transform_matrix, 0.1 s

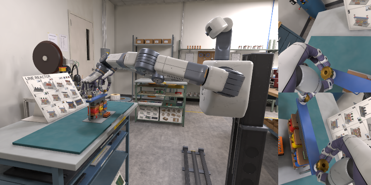R 746 -121 1028, 0 -1 -100, 66 76 -1, 22, tips 15 30 123, 24 67 125, 6 67 124, -9 40 64, -21 39 58. L 749 90 1028, 0 0 -100, -71 -70 0, 22, tips 16 -29 124, 23 -67 125, 6 -67 125, -10 -40 65, -21 -39 58. Base. Camera 277 977 1223, 20 -96 -18, -98 -21 2
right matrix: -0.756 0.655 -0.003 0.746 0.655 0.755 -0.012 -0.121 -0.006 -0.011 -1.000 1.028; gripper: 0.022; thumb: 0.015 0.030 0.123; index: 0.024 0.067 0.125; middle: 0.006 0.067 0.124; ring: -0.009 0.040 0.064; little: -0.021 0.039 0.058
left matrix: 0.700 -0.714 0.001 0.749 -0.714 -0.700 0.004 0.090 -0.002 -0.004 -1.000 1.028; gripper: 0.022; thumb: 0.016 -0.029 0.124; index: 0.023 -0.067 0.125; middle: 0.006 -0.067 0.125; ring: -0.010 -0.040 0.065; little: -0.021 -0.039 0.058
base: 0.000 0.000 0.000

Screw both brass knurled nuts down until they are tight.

right matrix: -0.478 0.878 -0.007 0.746 0.878 0.478 -0.010 -0.121 -0.006 -0.011 -1.000 1.028; gripper: 0.005; thumb: 0.019 0.063 0.109; index: 0.021 0.048 0.119; middle: 0.005 0.050 0.118; ring: -0.009 0.040 0.061; little: -0.020 0.039 0.056
left matrix: 0.414 -0.910 0.003 0.750 -0.910 -0.414 0.004 0.091 -0.002 -0.004 -1.000 1.028; gripper: 0.006; thumb: 0.018 -0.053 0.115; index: 0.022 -0.054 0.121; middle: 0.006 -0.055 0.120; ring: -0.010 -0.040 0.062; little: -0.020 -0.040 0.056
